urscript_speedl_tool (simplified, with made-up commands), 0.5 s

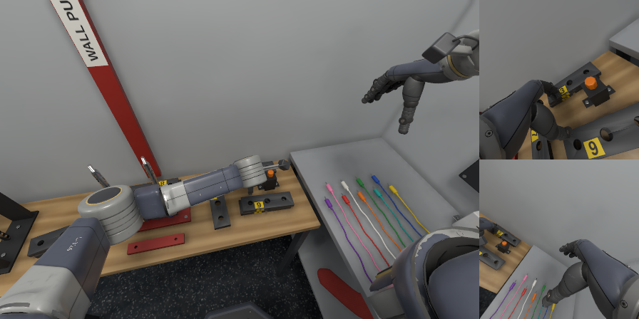R 325 269 387, 0 100 0, -22 0 98, 96, tips 15 -12 123, 21 106 124, 4 106 125, -13 107 122, -28 104 102. L 26 591 427, 5 100 2, 21 1 -98, 68, tips 15 -5 124, 23 -89 125, 6 -89 125, -10 -40 66, -22 -39 60. Base. Head -12 48. Camera 1416, 0 74 67, 100 0 0

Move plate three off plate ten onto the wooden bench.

right: speedl(in_tool([0.000, 0.000, 0.000, 0.00, 0.00, 0.00]), a=5)
right: rq_move(0)
right: set_thumb([0.000, 0.000, 0.000])
right: set_index([0.000, 0.000, 0.000])
right: set_middle([0.000, 0.000, 0.000])
right: set_ring([0.000, 0.000, 0.000])
right: set_little([0.000, 0.000, 0.000])
left: speedl(in_tool([0.076, -0.143, 0.013, 0.01, 0.18, 0.02]), a=5)
left: rq_move(74)
left: set_thumb([0.000, 0.000, 0.000])
left: set_index([0.000, 0.000, 0.000])
left: set_middle([0.000, 0.000, 0.000])
left: set_ring([0.000, 0.000, 0.000])
left: set_little([0.000, 0.000, 0.000])
set_base([0.000, 0.000, 0.000])
set_head([0.00, 0.00])
